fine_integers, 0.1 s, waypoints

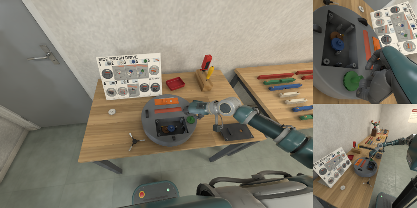R 442 -258 901, 19 -3 -98, 51 86 8, 12, tips 17 28 106, 17 66 108, 7 44 74, -10 41 65, -22 40 58. Base. Camera 125 -16 1492, 59 -8 -81, -14 -99 0
44185,-25833,90071,7840,28428,387,1207,1723,2775,10601,1738,6591,10757,666,4373,7394,-1019,4059,6500,-2188,3951,5820,0,0,0

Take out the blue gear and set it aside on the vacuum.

43206,-20191,90471,7781,28494,348,1162,1717,2770,10602,1731,6527,10717,665,4381,7413,-1020,4066,6649,-2162,3953,5828,5,-4,-1
